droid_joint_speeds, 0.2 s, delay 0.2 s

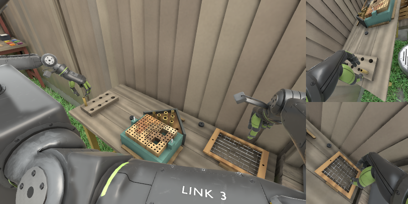R joints -48 114 36 87 105 -41 3, 541 -435 190, -1 0 -100, 99 16 -1, 24, tips 15 20 124, 15 74 126, 6 44 74, -10 40 66, -22 39 59. L joints 112 102 -119 119 102 -52 -33, 347 371 114, 0 -1 -100, -71 70 0, 31, tips 15 -24 124, 23 -70 126, 6 -70 125, -10 -40 66, -22 -39 60. Torso joints 446. Base. Camera 35 -377 593, 63 48 -60, 61 -79 1

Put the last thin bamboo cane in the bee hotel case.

[0.00, 0.00, 0.00, 0.00, 0.00, 0.00, 0.00, 0.75, 0.000, 0.000, 0.000, 0.000, 0.000, 0.000, 0.000, 0.000, 0.000, 0.000, 0.000, 0.000, 0.000, 0.000, 0.000, -0.01, -0.02, 0.00, 0.01, -0.01, 0.02, 0.03, 0.67, 0.000, 0.000, 0.000, 0.000, 0.000, 0.000, 0.000, 0.000, 0.000, 0.000, 0.000, 0.000, 0.000, 0.000, 0.000, 0.000, 0.000, 0.000, 0.00]
